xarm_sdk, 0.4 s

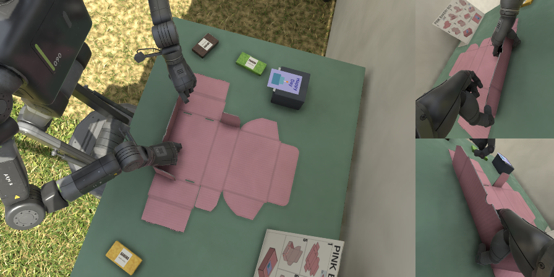R 343 -98 -2, 1 1 -100, 75 66 1, 28, tips 16 17 107, 16 76 107, 6 44 74, -10 40 66, -21 39 60. L 327 114 81, 0 1 -100, -71 70 1, 29, tips 16 -16 107, 16 -77 107, 6 -44 74, -10 -40 66, -21 -39 60. Base. Camera 544 -383 1153, -7 32 -94, 96 29 3
right.set_servo_cartesian([342.8, -98.4, -2.2, 179.3, 0.2, 131.3])
right.set_gripper_position(244)
right.move_thumb(15.7, 17.1, 106.8)
right.move_index(16.3, 75.6, 106.6)
right.move_middle(6.2, 43.6, 74.4)
right.move_ring(-9.7, 39.9, 66.2)
right.move_little(-21.5, 39.5, 59.6)
left.set_servo_cartesian([327.0, 114.0, 80.6, 179.6, 0.6, -134.8])
left.set_gripper_position(258)
left.move_thumb(16.0, -16.4, 106.8)
left.move_index(16.0, -77.2, 107.4)
left.move_middle(6.1, -43.8, 74.3)
left.move_ring(-9.6, -40.3, 66.2)
left.move_little(-21.3, -38.9, 59.7)
base.move(0.0, 0.0, 0.0)

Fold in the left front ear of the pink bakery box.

right.set_servo_cartesian([341.3, -100.3, -7.6, 180.3, 0.1, 131.3])
right.set_gripper_position(276)
right.move_thumb(15.6, 16.1, 106.8)
right.move_index(14.3, 81.7, 110.7)
right.move_middle(6.2, 43.6, 73.9)
right.move_ring(-9.7, 39.9, 66.3)
right.move_little(-21.3, 39.5, 59.7)
left.set_servo_cartesian([328.1, 117.0, 78.8, 179.7, 0.4, -135.2])
left.move_thumb(15.9, -16.3, 106.8)
left.move_index(15.8, -77.1, 107.8)
left.move_middle(6.1, -43.8, 74.8)
left.move_ring(-9.7, -40.5, 66.7)
left.move_little(-20.9, -38.9, 60.0)
